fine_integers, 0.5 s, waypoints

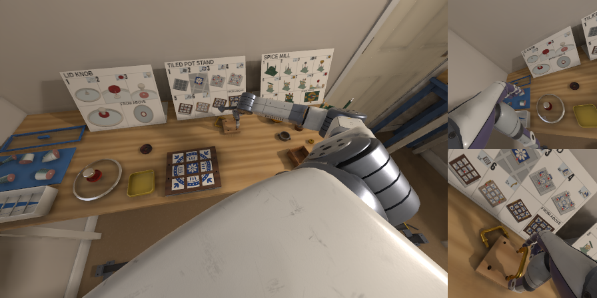R 545 -425 60, 0 -1 -100, 90 -43 0, 51, tips 15 0 124, 15 90 125, 6 44 68, -10 40 60, -21 39 54. L 522 275 448, 0 0 -100, -100 0 0, 96, tips 15 12 123, 21 -106 124, 4 -106 125, -13 -107 122, -28 -104 102. Base. Head -35 57. Camera 107 -40 661, 44 -31 -84, -57 -82 0
54454,-42470,5990,26553,16677,-140,5131,1493,47,12444,1471,8983,12549,636,4373,6754,-981,3991,5970,-2115,3924,5443,52213,27507,44814,-22225,22203,4,9600,1509,1202,12308,2107,-10566,12424,401,-10619,12530,-1251,-10691,12153,-2810,-10437,10222,0,0,0,-6106,9984

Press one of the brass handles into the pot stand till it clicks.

49839,-35347,8329,26560,16689,-135,3636,1507,972,12479,1509,8087,12576,636,4374,6404,-976,4126,5704,-2132,4066,5180,52237,27489,44823,-22225,22203,3,9600,1509,1202,12308,2107,-10566,12424,401,-10619,12530,-1251,-10691,12154,-2810,-10437,10222,-5,-13,0,-6102,9984
